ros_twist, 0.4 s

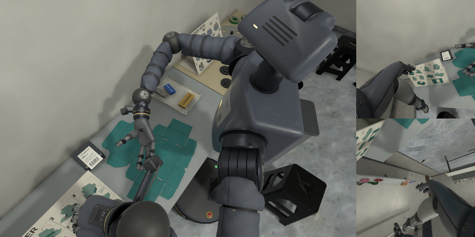R 392 213 453, 13 96 23, -63 26 -73, 96, tips 15 -12 123, 21 106 124, 4 106 125, -13 107 122, -28 104 102. L 352 391 572, 0 0 -100, -100 0 0, 96, tips 15 12 123, 21 -106 124, 4 -106 125, -13 -107 122, -28 -104 102. Base. Camera 219 408 1077, 7 -52 -85, -97 -23 6

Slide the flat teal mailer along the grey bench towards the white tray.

right_twist: {linear: {x: 0.037, y: -0.069, z: -0.296}, angular: {x: -0.14, y: 2.39, z: -1.34}}
right_gripper: {position: 0.096}
right_thumb: {thumb_x: 0.000, thumb_y: 0.000, thumb_z: 0.000}
right_index: {index_x: 0.000, index_y: 0.000, index_z: 0.000}
right_middle: {middle_x: 0.000, middle_y: 0.000, middle_z: 0.000}
right_ring: {ring_x: 0.000, ring_y: 0.000, ring_z: 0.000}
right_little: {little_x: 0.000, little_y: 0.000, little_z: 0.000}
left_twist: {linear: {x: 0.000, y: 0.000, z: 0.000}, angular: {x: 0.00, y: 0.00, z: 0.00}}
left_gripper: {position: 0.096}
left_thumb: {thumb_x: 0.000, thumb_y: 0.000, thumb_z: 0.000}
left_index: {index_x: 0.000, index_y: 0.000, index_z: 0.000}
left_middle: {middle_x: 0.000, middle_y: 0.000, middle_z: 0.000}
left_ring: {ring_x: 0.000, ring_y: 0.000, ring_z: 0.000}
left_little: {little_x: 0.000, little_y: 0.000, little_z: 0.000}
cmd_vel: {linear: {x: 0.000, y: 0.000}, angular: {z: 0.000}}
